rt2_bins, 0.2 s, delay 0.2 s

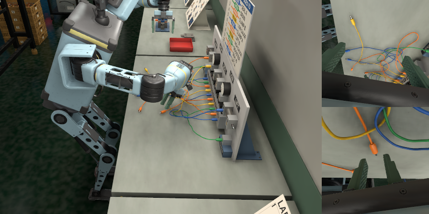R 426 -182 51, -43 -27 -86, 52 -85 0, 31. L 412 330 241, -1 -35 -94, 100 -2 -1, 110. Base. Camera 387 -1339 912, 1 80 -60, 100 0 2

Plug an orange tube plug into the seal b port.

0 128 128 119 128 128 128 182 128 128 128 128 128 128 0 128 128 128
